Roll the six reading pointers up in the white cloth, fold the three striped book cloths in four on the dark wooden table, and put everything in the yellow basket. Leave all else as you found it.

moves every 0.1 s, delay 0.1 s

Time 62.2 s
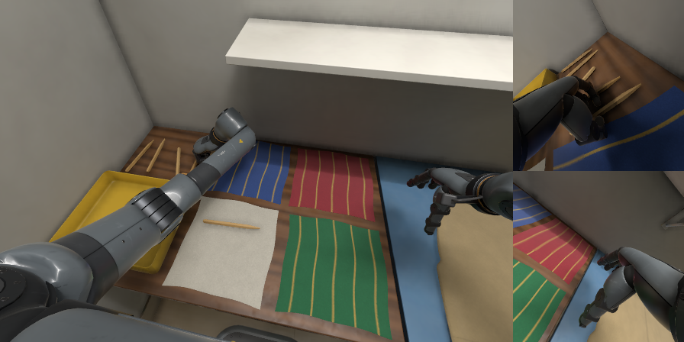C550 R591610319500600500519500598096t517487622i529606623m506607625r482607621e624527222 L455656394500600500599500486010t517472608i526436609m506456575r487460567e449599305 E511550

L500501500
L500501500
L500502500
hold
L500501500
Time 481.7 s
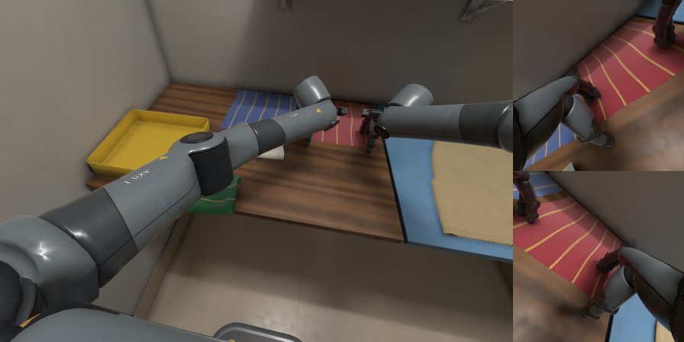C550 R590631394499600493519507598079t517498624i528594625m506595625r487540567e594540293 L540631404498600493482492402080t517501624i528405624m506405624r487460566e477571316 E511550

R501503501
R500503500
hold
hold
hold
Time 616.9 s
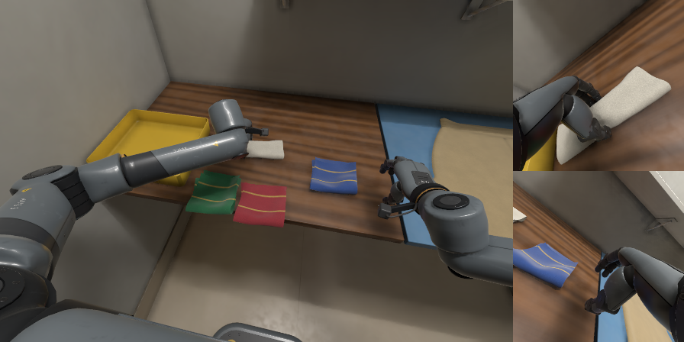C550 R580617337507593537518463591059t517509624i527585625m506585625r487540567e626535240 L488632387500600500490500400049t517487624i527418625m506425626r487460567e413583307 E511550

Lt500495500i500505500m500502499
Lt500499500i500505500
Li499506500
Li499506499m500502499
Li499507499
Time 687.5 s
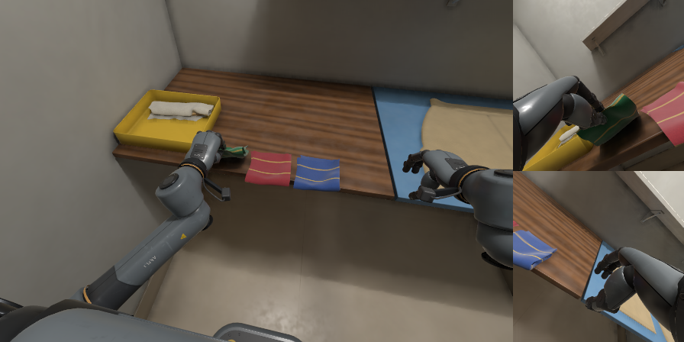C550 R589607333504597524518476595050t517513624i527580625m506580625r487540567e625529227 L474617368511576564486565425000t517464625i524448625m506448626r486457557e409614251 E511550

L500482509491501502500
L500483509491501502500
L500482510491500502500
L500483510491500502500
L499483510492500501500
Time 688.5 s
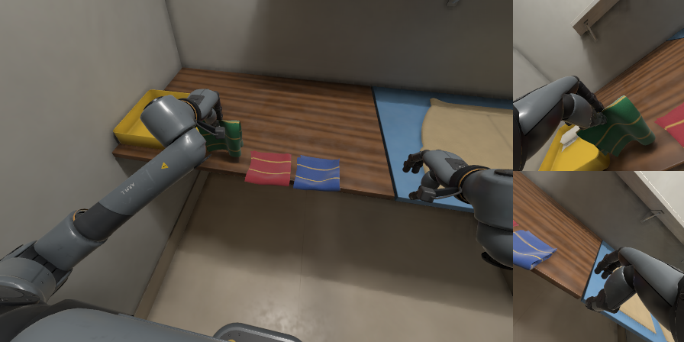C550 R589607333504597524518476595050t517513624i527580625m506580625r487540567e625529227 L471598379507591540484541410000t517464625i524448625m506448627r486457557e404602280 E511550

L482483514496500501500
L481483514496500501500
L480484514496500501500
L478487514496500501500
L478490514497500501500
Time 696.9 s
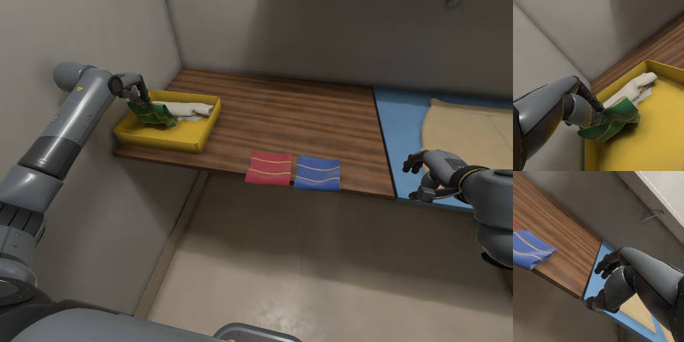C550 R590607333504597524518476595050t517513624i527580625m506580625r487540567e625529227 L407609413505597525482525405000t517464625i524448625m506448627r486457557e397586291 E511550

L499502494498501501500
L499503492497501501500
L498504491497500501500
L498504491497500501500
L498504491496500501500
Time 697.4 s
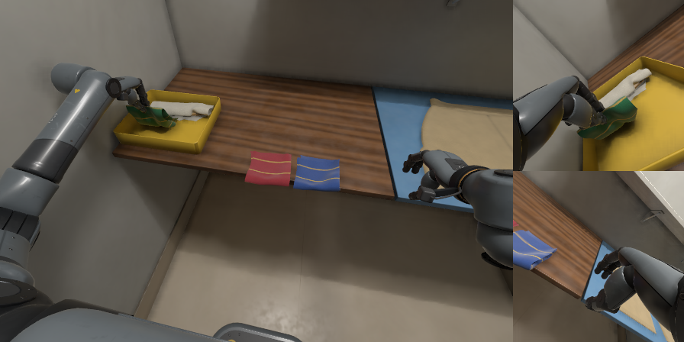C550 R590607333504597524518476595050t517513624i527580625m506580625r487540567e625529227 L406611409504598521482521404000t517464625i524448625m506448627r486457557e396586288 E511550

L498505491496500501500
L498506491496500501500
L498506491496500500500
L498505491496500500500
L499505491495500501500
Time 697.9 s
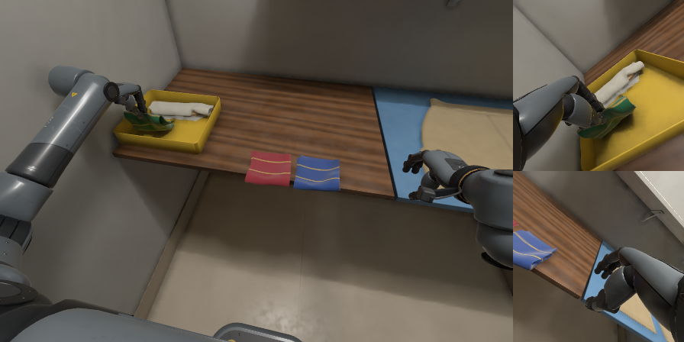C550 R590607333504597524518476595050t517513624i527580625m506580625r487540567e625529227 L405614404503599514481514403000t517464625i524448625m506448627r486457557e394586286 E511550

L499506491495500501500
L499506493496501501500
L499507495496501501500
L499507498495500501500
L500507499495500501500
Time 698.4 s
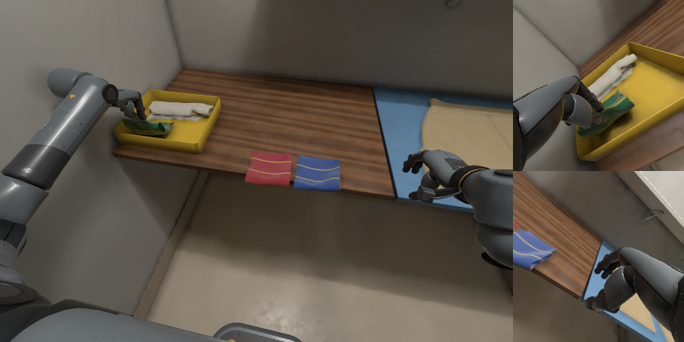C550 R590607333504597524518476595050t517513624i527580625m506580625r487540567e625529227 L405617400501600506481506402000t517464625i524448625m506448627r486457557e393585285 E511550

L501507500495500501500
L500507500495500501500
L500506500496500501500
L500505500497500501500
L501503500
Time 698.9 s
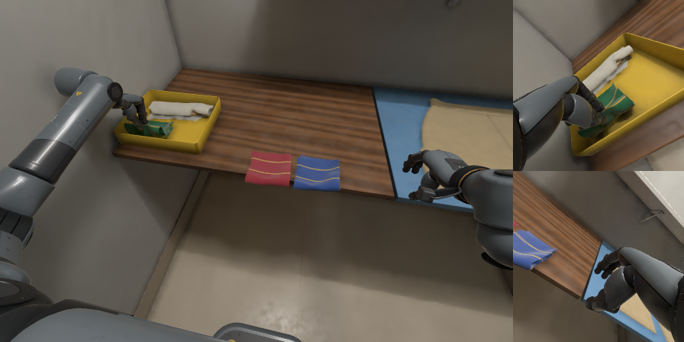C550 R589607333504597524518476595050t517513624i527580625m506580625r487540567e625529227 L404621399499600497481497402000t517464625i524448625m506448627r486457557e394584289 E511550

L500502500498500500500
L500501500
hold
hold
hold
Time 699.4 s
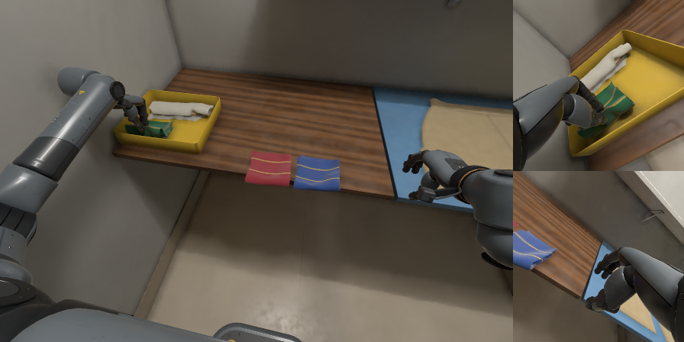C550 R590607333504597524518476595050t517513624i527580625m506580625r487540567e625529227 L405622399499600494481494402000t517464625i524448625m506448627r486457557e395584290 E511550

L500501500501500500500
L500503501
L500505501502499500500
L500506501503499500500
L500506502504500499500
L500506502503500499500
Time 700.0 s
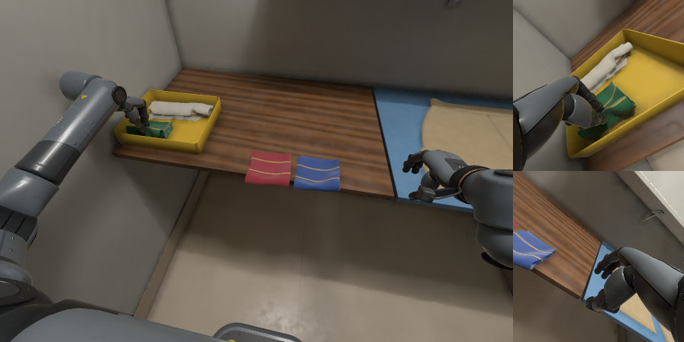C550 R589607333504597524518476595050t517513624i527580625m506580625r487540567e625529227 L405624400499600497481497402000t517464625i524448625m506448627r486457557e395585289 E511550

L500507502503500499500
L500507503504500500500
L500506503504499500500
L501504502503499499500
L500503502503500499500
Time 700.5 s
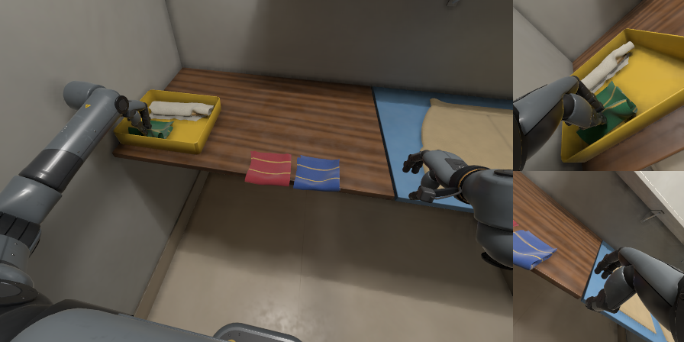C550 R589607333504597524518476595050t517513624i527580625m506580625r487540567e625529227 L405627401500600504482504402000t517464625i524448625m506448627r486457557e396588287 E511550

L500502502
L500502501501500500500
hold
hold
hold
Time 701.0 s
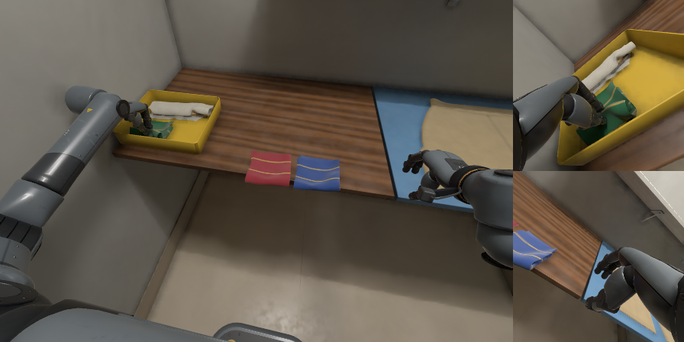C550 R589607333504597524518476595050t517513624i527580625m506580625r487540567e625529227 L405628402501600507482507402000t517464625i524448625m506448627r486457557e396589286 E511550

L500499500
L500498500
L500496500
L500495500
L501493501501500500500
L501492501
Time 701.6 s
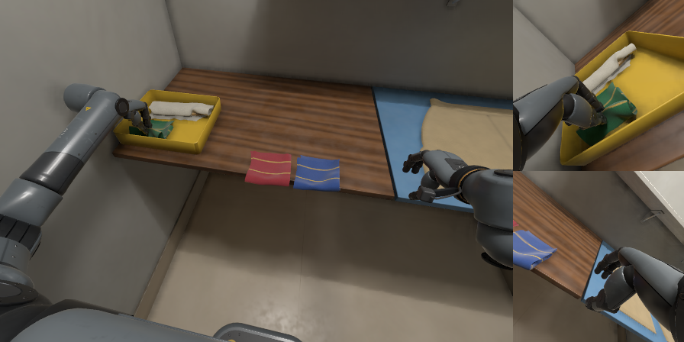C550 R589607333504597524518476595050t517513624i527580625m506580625r487540567e625529227 L405627402501600507482507402000t517464625i524448625m506448627r486457557e396589286 E511550

L500492501
L500491501501500499500
L501489502
L501489502501501500500
L501488503501501500500
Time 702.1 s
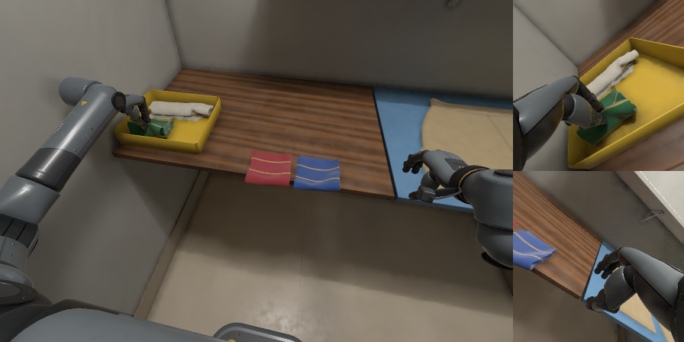C550 R590607333504597524518476595050t517513624i527580625m506580625r487540567e625529227 L405622403502600509482509402000t517464625i524448625m506448627r486457557e395588287 E511550

L501488503502500500500
L500488504503500499500
L500489504503500499500
L501488506503500499500
L502488507503500499500
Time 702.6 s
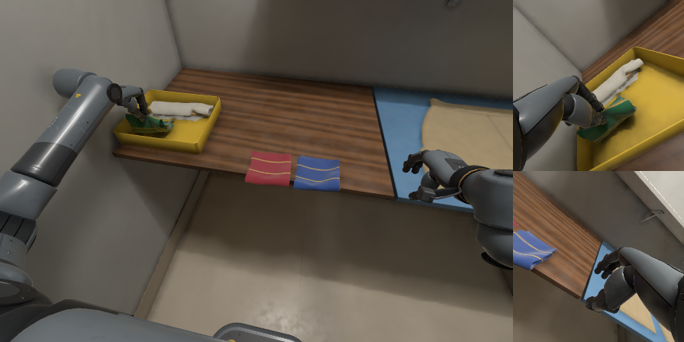C550 R590607333504597524518476595050t517513624i527580625m506580625r487540567e625529227 L406615406503599514481514403000t517464625i524448625m506448627r486457557e395586288 E511550

L502489507503500499500
L502489508504500500500
L501490508504500500500
L501491508503500499500
L502490509503500499500
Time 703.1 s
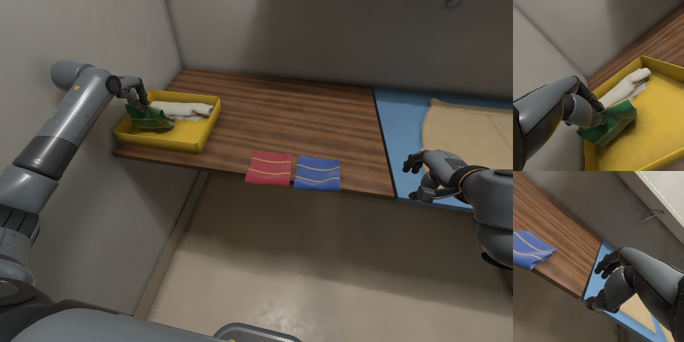C550 R589607333504597524518476595050t517513624i527580625m506580625r487540567e625529227 L406610410504598520481520404000t517464625i524448625m506448627r486457557e396585290 E511550

L502490509504500500500
L502491509504499500500
L502491509503499499500
L502491510503500499500
L502491510503500499500
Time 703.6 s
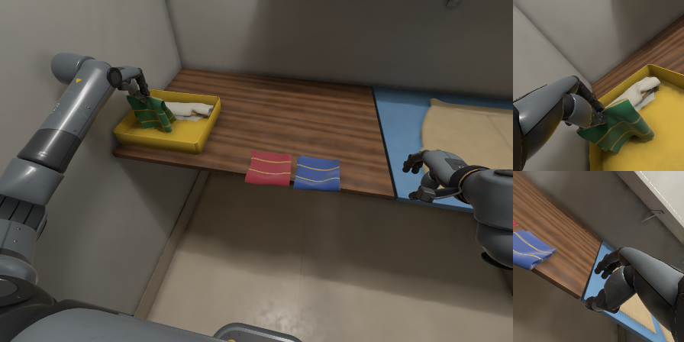C550 R590607333504597524518476595050t517513624i527580625m506580625r487540567e625529227 L408604416505597526482526405000t517464625i524448625m506448627r486457557e398584293 E511550

L502491511503500499500
L502491511504500500500
L503493512504500500500
L503495512503500499500
L502497512503500499500
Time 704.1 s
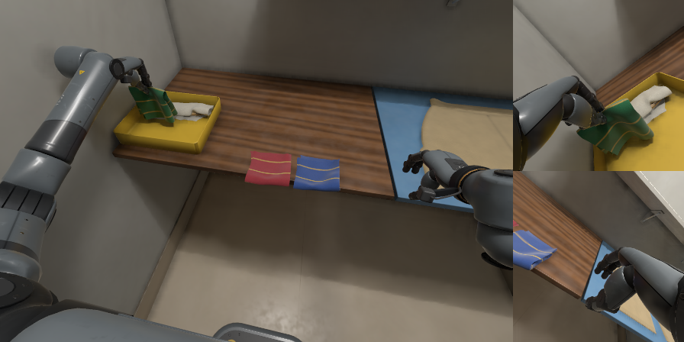C550 R590607333504597524518476595050t517513624i527580625m506580625r487540567e625529227 L409600423506595532482533407000t517464625i524448625m506448627r486457557e401583298 E511550

L502500512503500500500
L503503513503500500500
L503505511503500499500
L501509505
L499512500
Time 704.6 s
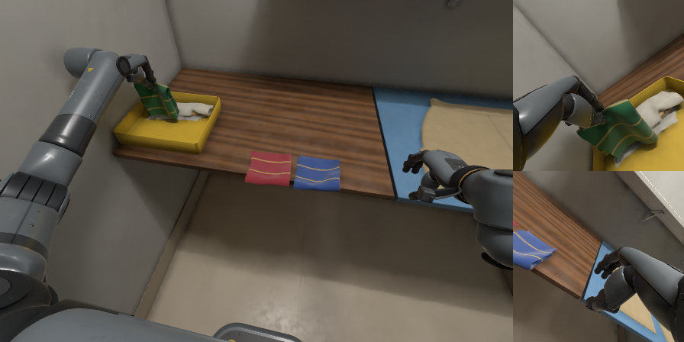C550 R589607333504597524518476595050t517513624i527580625m506580625r487540567e625529227 L410601428507593536482537409000t517464625i524448625m506448627r486457557e405582301 E511550

L499510494
L498506490499500501500
L497503486498500501500
L497502485497500500500
L497503486497500500500
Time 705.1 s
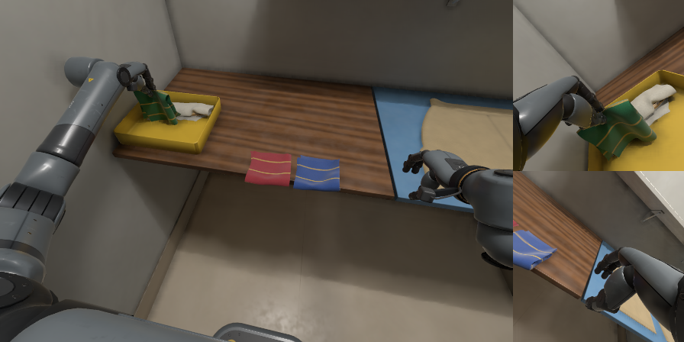C550 R589607333504597524518476595050t517513624i527580625m506580625r487540567e625529227 L409605424506594535482535408000t517464625i524448625m506448627r486457557e403585298 E511550

L497503488497500501500
L498504489497500501500
L498503491497500500500
L498504492497500500500
L499503493497500501500
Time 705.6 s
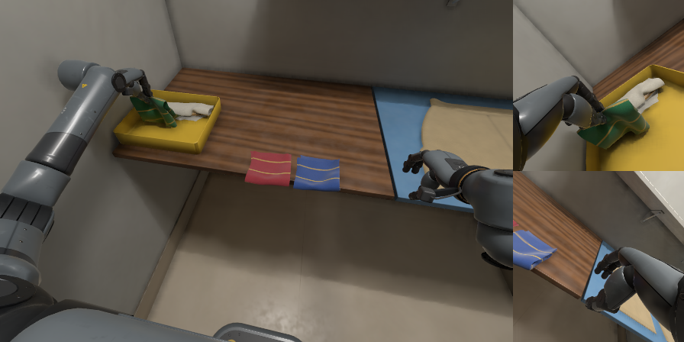C550 R590607333504597524518476595050t517513624i527580625m506580625r487540567e625529227 L408607418506595530482530406000t517464625i524448625m506448627r486457557e399586293 E511550

L499503494
L499502495498500500500
L499502496
L499502496499500500500
hold
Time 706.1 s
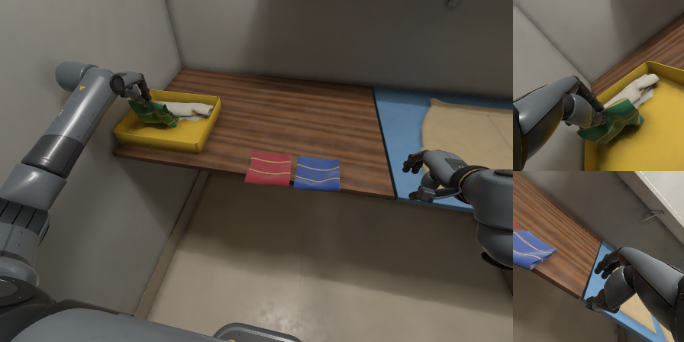C550 R590607333504597524518476595050t517513624i527580625m506580625r487540567e625529227 L407609415505596526482527405000t517464625i524448625m506448627r486457557e398586292 E511550

L500501498499500500500
hold
hold
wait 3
L500501499
L499502498
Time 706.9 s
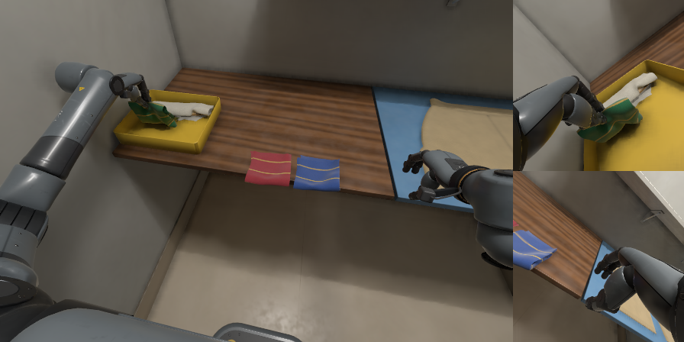C550 R590607333504597524518476595050t517513624i527580625m506580625r487540567e625529227 L407610414505597525482526405000t517464625i524448625m506448627r486457557e398586291 E511550

L499503496499500501500
L499504495498500501500
L498506494
L498508493498500500500
L498509492497500501500
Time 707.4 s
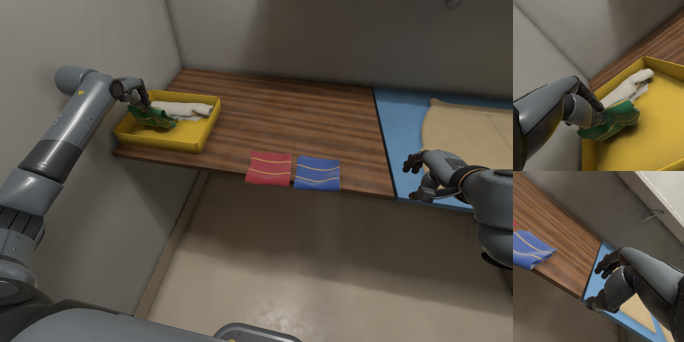C550 R589607333504597524518476595050t517513624i527580625m506580625r487540567e625529227 L407612411504597523482524405000t517464625i524448625m506448627r486457557e397587290 E511550

L499509493497500501500
L499509494497500500500
L499509494497500500500
L499510495497500501500
L499510495497501501500
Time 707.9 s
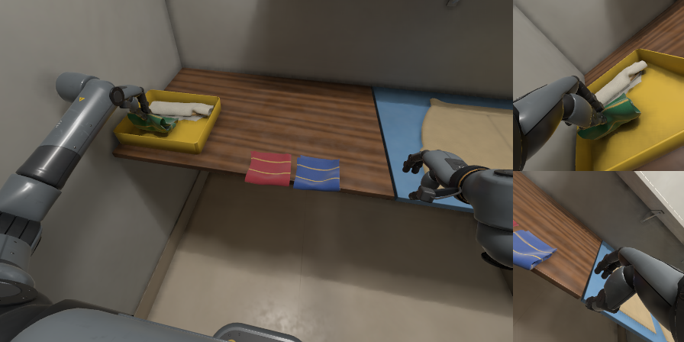C550 R589607333504597524518476595050t517513624i527580625m506580625r487540567e625529227 L406617407503598518482518403000t517464625i524448625m506448627r486457557e396588287 E511550

L499510495496500501500
L499509495496500501500
L500508496496500501500
L499508496496500500500
L499508496497500500500
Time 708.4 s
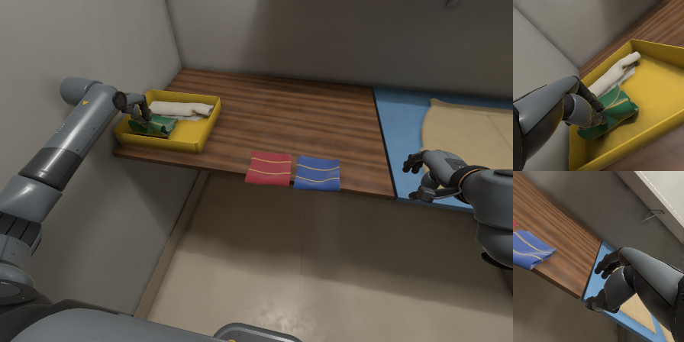C550 R590607333504597524518476595050t517513624i527580625m506580625r487540567e625529227 L405622405502599511481511402000t517464625i524448625m506448627r486457557e396588287 E511550

L499509496497500501500
L499508496497500501500
L500506497497500501500
L500505498
L500503499
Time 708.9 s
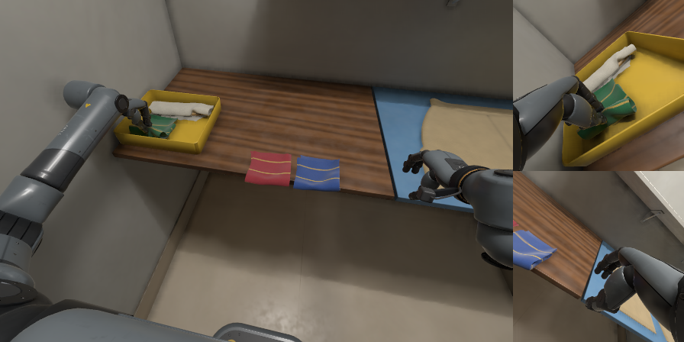C550 R590607333504597524518476595050t517513624i527580625m506580625r487540567e625529227 L405626403500600505481505402000t517464625i524448625m506448627r486457557e396588287 E511550

L500502499
hold
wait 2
L499500498498500500500
L499500495496500500500
L499499495495500500500
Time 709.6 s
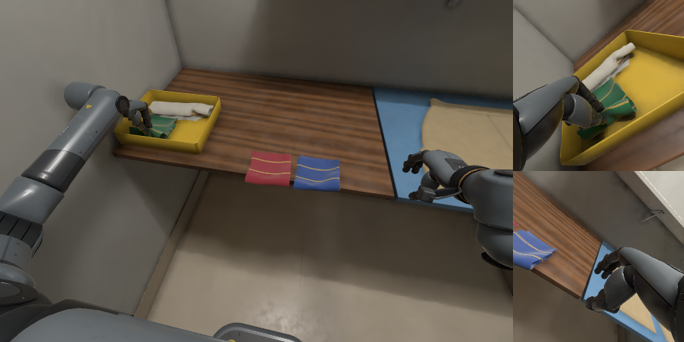C550 R589607333504597524518476595050t517513624i527580625m506580625r487540567e625529227 L405627402500600504481504402000t517464625i524448625m506448627r486457557e396588287 E511550

L499499495495500500500
L499499497496500501500t502480493i499509497m500508495r500501502
L500498499t501487496i500505498m500504496r500502506
L500497499499500500500t500499498i501495500m500495498r500501506
L500497499t500495498i500497500m500500498r500501506
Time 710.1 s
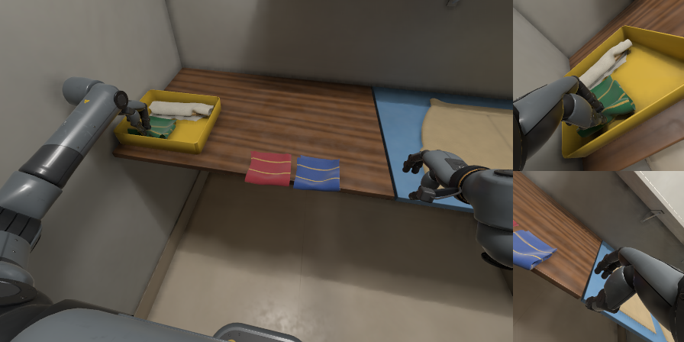C550 R589607333504597524518476595050t517513624i527580625m506580625r487540567e625529227 L404627400500600497482497402000t517464625i524447625m506447626r487459559e396587289 E511550

L500495499501500500500t500500498i501493498m500496498r500501505
L500494499502500500500t500497499i501493499m500499499
L499492499502500500500t500504499i501489496m500493499r500500502
L499491498502500500500t500502500i501494499m500497501
L500489498502500499500t500508500i501494500m500493500
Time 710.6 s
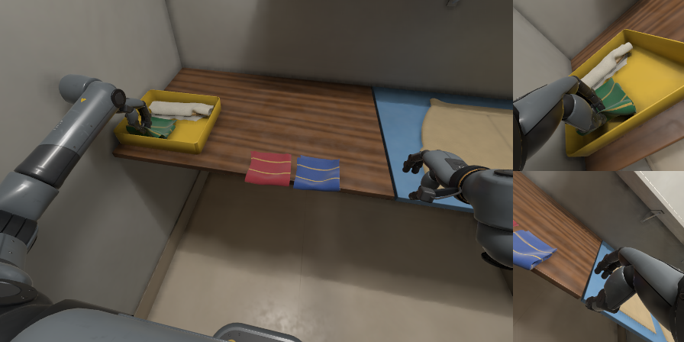C550 R590607333504597524518476595050t517513624i527580625m506580625r487540567e625529227 L404624399500600499481499402005t517463623i525441624m506442624r487460566e395586288 E511550

L501487498502500499500i500498502m500496501
L502484497503500499500t500510500i501494501m500491500
L504482496504500499500t500504500i500499500m500497500e492496492
L506482495505500499500t500507500i501494500m500493500
L509482493505500499500t500503500i500498500m500498500
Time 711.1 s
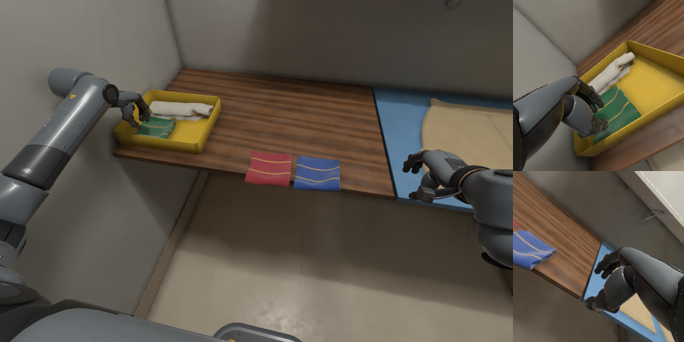C550 R590607333504597524518476595050t517513624i527580625m506580625r487540567e625529227 L406615398501600505482506402024t517473623i525433624m506433624r487460566e391585283 E511550

L512484491505500499500t500508500i501493500m500493500
L514488491505500499500t500510500i501491500m500491500
L510494494504500499500
hold
L500500500
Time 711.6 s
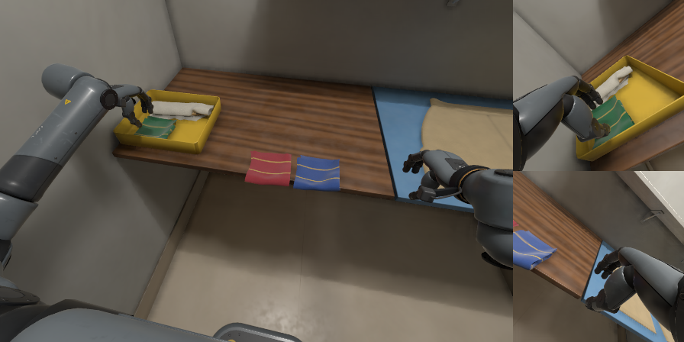C550 R589607333504597524518476595050t517513624i527580625m506580625r487540567e625529227 L411609395503599514482514403044t517484623i526423624m506423625r487460566e390587279 E511550

hold
L501499499t500502500i500498500m500498500
L508498496501500500500
L517498492503500500500t500502500i500497500m500498500
L522498489504500499500t500503500i500497500m500497500
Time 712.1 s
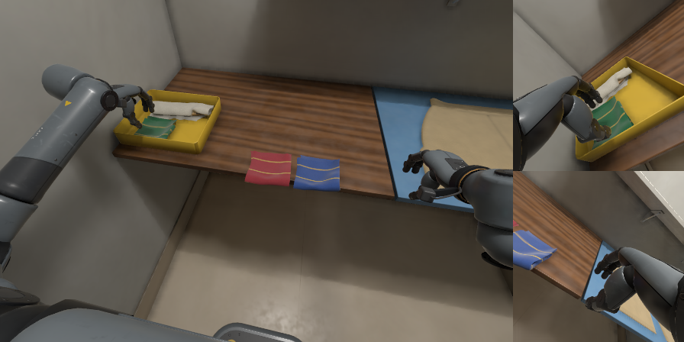C550 R590607333504597524518476595050t517513624i527580625m506580625r487540567e625529227 L413609394503599515482515403050t517487623i527420624m506420625r487460566e390587278 E511550

L525497488504500499500
L530498487505500499500t500503500i500497500m500497500
L534499485506500499500
L539500483507500499500t500503500i500497500m500497500
L543500481507500498500m500498500
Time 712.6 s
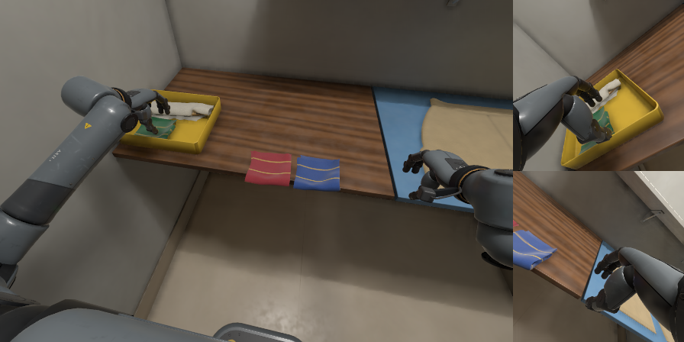C550 R590607333504597524518476595050t517513624i527580625m506580625r487540567e625529227 L428607388504597524482524405057t516490623i527416625m506416625r487460566e391593272 E511550

L546501481507500498500t500503500i500497500m500497500
L547501481508500498500i500499500
L548502480509500498500t500503500i500497500m500497500
L547503479509500498500i500498500
L545503479509500498500t501503500i500497500m500497500
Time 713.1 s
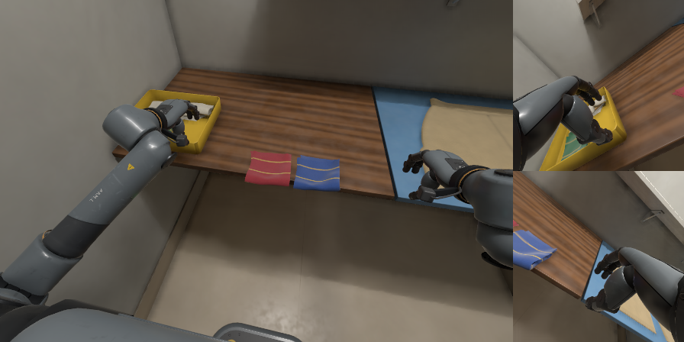C550 R589607333504597524518476595050t517513624i527580625m506580625r487540567e625529227 L453608378507592538483539410064t516493623i527413625m506413624r487460566e400605266 E511550

L543504480509500498500
L541506480509500498500
L539507479509500498500t500501500e525516480
L538510478509500498500e525515476
L538513477510500498500e527514472
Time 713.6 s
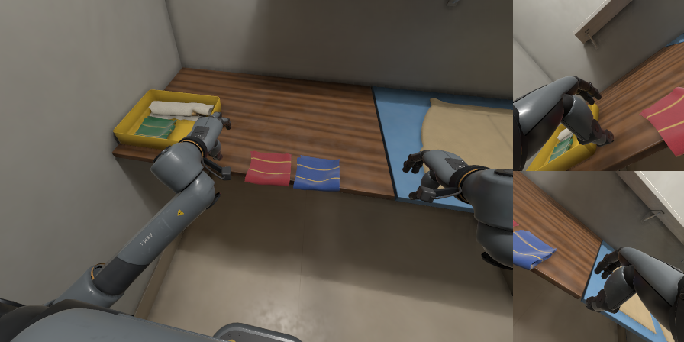C550 R589607333504597524518476595050t517513624i527580625m506580625r487540567e625529227 L477610367510584554484555418069t517496623i527411625m506410624r487460566e414616257 E511550

L536515478510499498500e527511470
L533516480510499498500e525508471
L528517483510500498500
L522518486509500498500
L516518489508500499500
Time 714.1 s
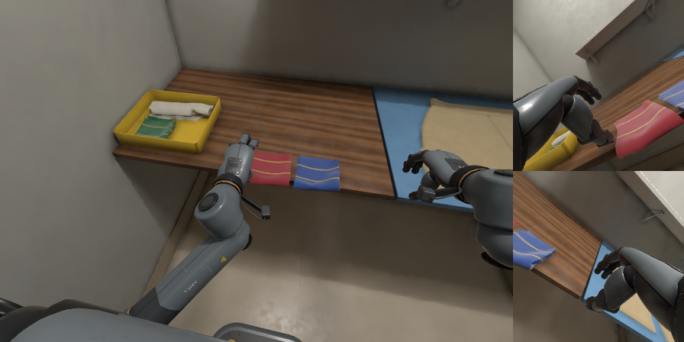C550 R589607333504597524518476595050t517513624i527580625m506580625r487540567e625529227 L496617356513572568487570429070t517497623i527410625m506410624r487460566e429622242 E511550

L512519492508500499500e500499492
L510521494507501499500
L508521495507501498500
L506520495507500498500
L505518496506500499500
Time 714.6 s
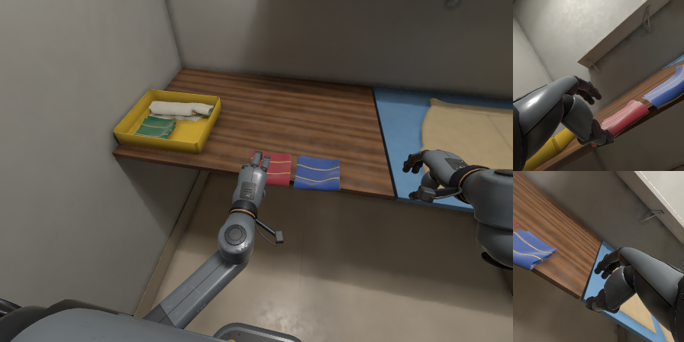C550 R589607333504597524518476595050t517513624i527580625m506580625r487540567e625529227 L504628351515561578489579440070t517497623i527410625m506410624r487460566e429621239 E511550

L503516500505500499500
L502512503504500499500
L501507503
hold
L500500500500501500500
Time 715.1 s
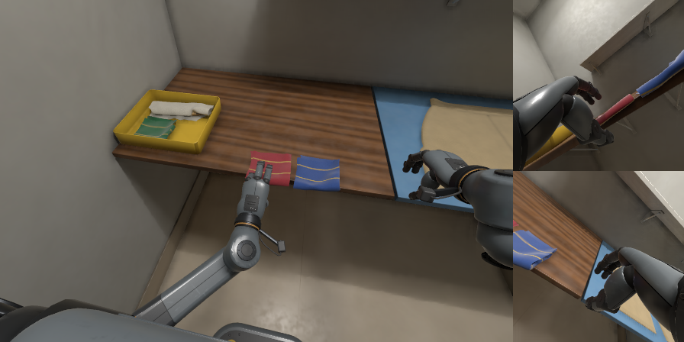C550 R590607333504597524518476595050t517513624i527580625m506580625r487540567e625529227 L505635351515553583490584447070t517497623i527410625m506410624r487460566e425621244 E511550

hold
hold
L503500508
L505500516
L506499517500499500500
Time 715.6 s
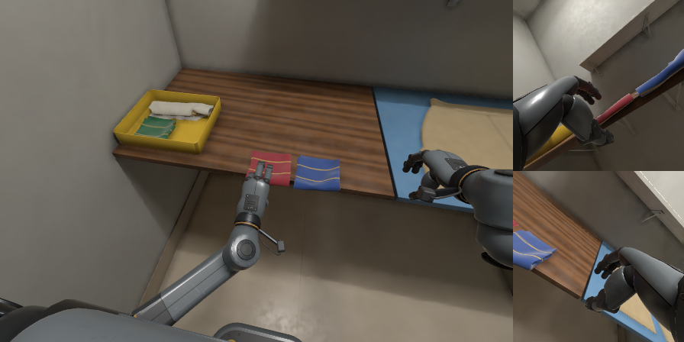C550 R590607333504597524518476595050t517513624i527580625m506580625r487540567e625529227 L506635353516553583490585448070t517497623i527410625m506410624r487460566e426621246 E511550

L505499513
L503499509
L501500506t500497500i500502500m500503500
L500499502t500494500i500503500m500502500
Lt500497500m500502500
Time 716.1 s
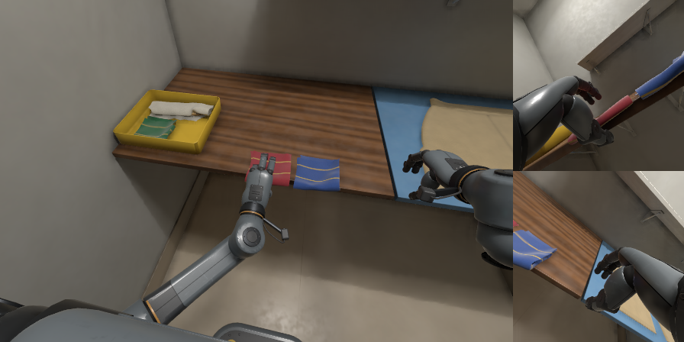C550 R589607333504597524518476595050t517513624i527580625m506580625r487540567e625529227 L508635359515553583490585448069t517496623i527411625m506410624r487460566e429622251 E511550

L500498498t500497500m500501500
L500498498t500491500i500505500m500505500r500500498
L500498498t500496500r500500501
L499498498t500495500i499505500m500505500r500500501
Li500504500m500505500r500500501
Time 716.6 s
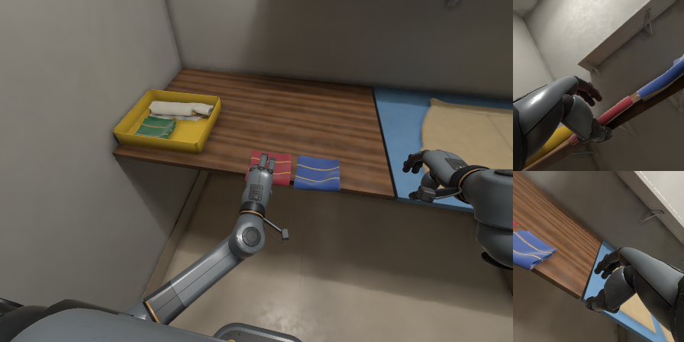C550 R589607333504597524518476595050t517513624i527580625m506580625r487540567e625529227 L508634359515553583490585447055t517487623i527417625m506416625r487460566e429622250 E511550

L499499498t500497500i500502500m500502500
L500498498t500490499i500505500m500504499r500500497
L500498498t500497500m500504500r500500499
Lt500497500i500505500m500505500r500500501
L499499499t500498501i500505500m500504501
